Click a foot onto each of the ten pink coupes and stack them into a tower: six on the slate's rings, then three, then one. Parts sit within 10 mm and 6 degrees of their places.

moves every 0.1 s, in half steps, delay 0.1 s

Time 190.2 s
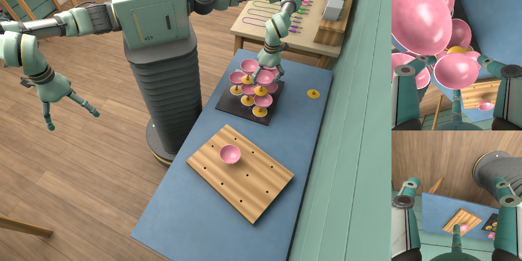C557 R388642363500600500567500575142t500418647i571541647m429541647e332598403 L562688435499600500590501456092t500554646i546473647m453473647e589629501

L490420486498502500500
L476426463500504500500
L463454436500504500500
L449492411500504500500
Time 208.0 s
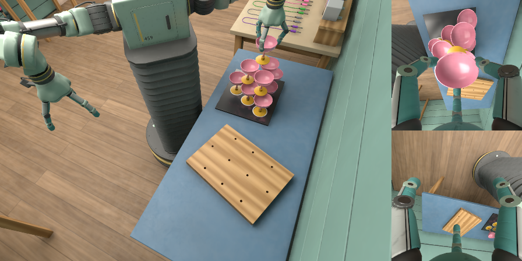C557 R388642363500600500567500575142t500418647i571541647m429541647e332598403 L560653449500600500600500496075t500546646i539477646m460478646e588621508

L499498504
Lm517509496
hold
hold
hold
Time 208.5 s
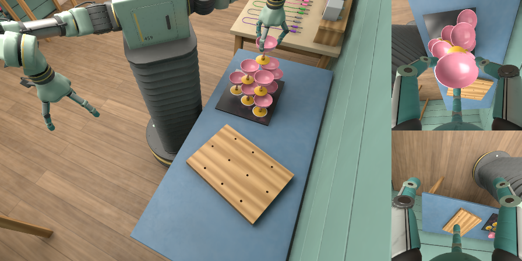C557 R388642363500600500567500575142t500418647i571541647m429541647e332598403 L560653449500600500600500496075t500546646i540477646m460478646e588621509

L500520502
L500540502498500498500
L497558504
L497558504
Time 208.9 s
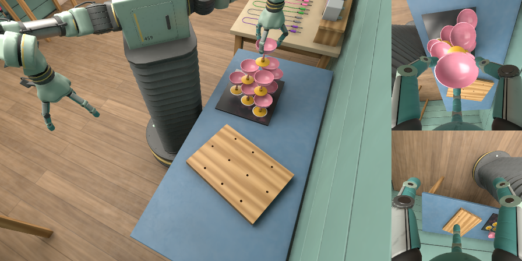C557 R388642363500600500567500575142t500418647i571541647m429541647e332598403 L560659449501600499600499496075t500546646i540477646m460478646e587620511

L497544504
L498528502
hold
hold
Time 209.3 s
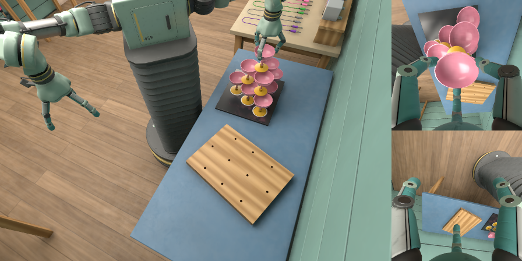C557 R388642363500600500567500575142t500418647i571541647m429541647e332598403 L560665449501600499600499496075t500546646i540477646m460478646e586620514

hold
Lt500490499i488507498m513507498
Lt500497500i496503500m504502500
Lt500501500i501500500m499500500
Lt500502500i502499500m498499500
Lt500503500i502498500m498498500
Lt500504500i503498500m497498500
Lt500505500i504497500m496497500
Lt500503500
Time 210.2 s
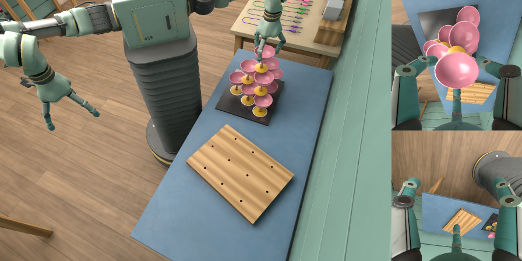C557 R388642363500600500567500575142t500418647i571541647m429541647e332598403 L560665449501600499600499496084t500551647i543475646m457475647e586620514

Li502499500
hold
L500494502
L500476502
L498454502t500504500i504498500m497498500
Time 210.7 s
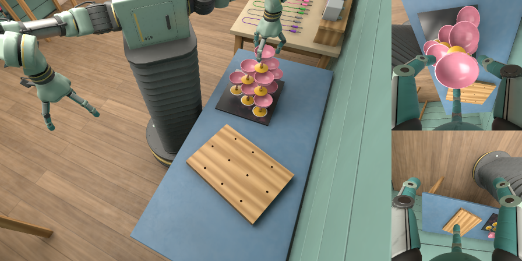C557 R388642363500600500567500575142t500418647i571541647m429541647e332598403 L560665449501600499600499496089t500553647i545474646m454474646e586620514

L489434496t500505500i505497500m495497500
L474428485
L447444468
Re502498498 L420468449t500501500e516536348
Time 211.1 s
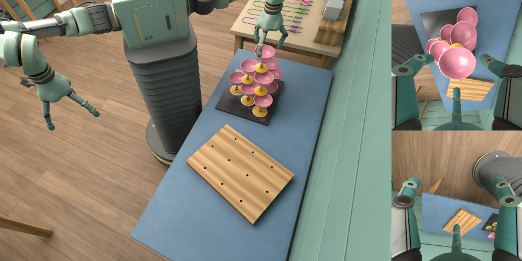C557 R388642363500600500567500575142t500418647i571541647m429541647e332598403 L559657449501600499600499496098t500557647i550471646m450471647e588621509

Re502498498 L398488435e505522328
Re502498498 L387496427e492502324
L383496426e477490327
L383496426e466478333
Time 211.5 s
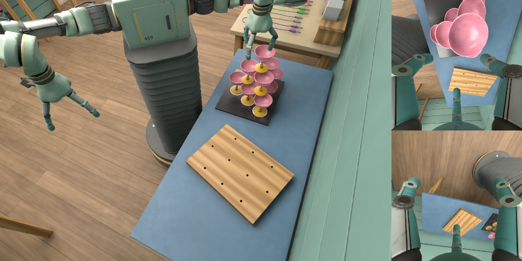C557 R388642363500600500567500575142t500418647i571541647m429541647e332598403 L545653439501600499600499496100t500558647i550471646m450471646e589626483

L385496428e455474343
L389496429e447468356
L405498440e450476383
L427498454e457488411
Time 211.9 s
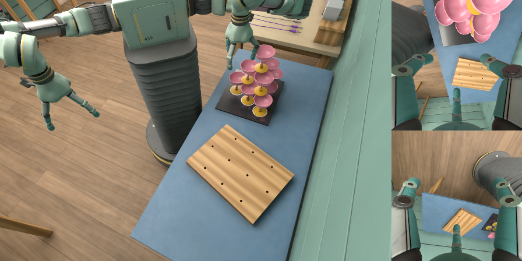C557 R388642363500600500567500575142t500418647i571541647m429541647e332598403 L524653425502600499600498496100t500558647i550471646m450471646e580620451

L456498476
L479498490
hold
hold
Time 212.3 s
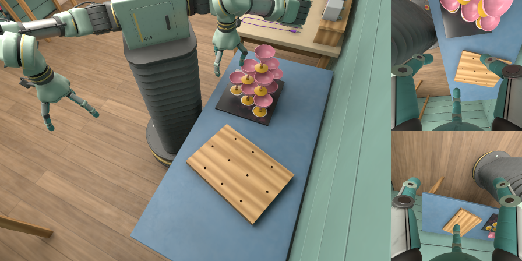C557 R388642363500600500567500575142t500418647i571541647m429541647e332598403 L516653420501600499600499496100t500558647i550471646m450471646e576619444

hold
hold
hold
hold
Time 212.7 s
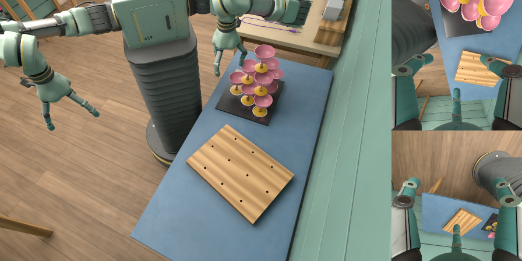C557 R388642363500600500567500575142t500418647i571541647m429541647e332598403 L516653420501600499600499496100t500558647i550471646m450471646e576620444

hold
hold
hold
hold
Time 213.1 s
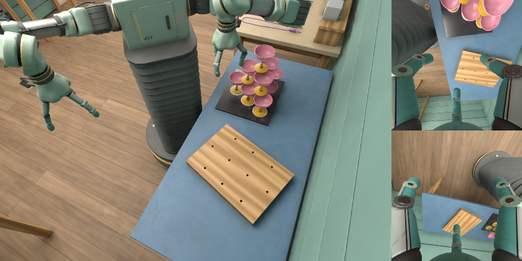C557 R388642363500600500567500575142t500418647i571541647m429541647e332598403 L516653420501600499600499496100t500558647i550471646m450471646e576620444

hold
hold
hold
hold
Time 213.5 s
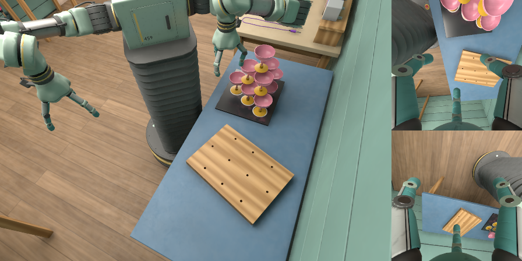C557 R388642363500600500567500575142t500418647i571541647m429541647e332598403 L516653420501600499600499496100t500558647i550471646m450471646e576620444

done
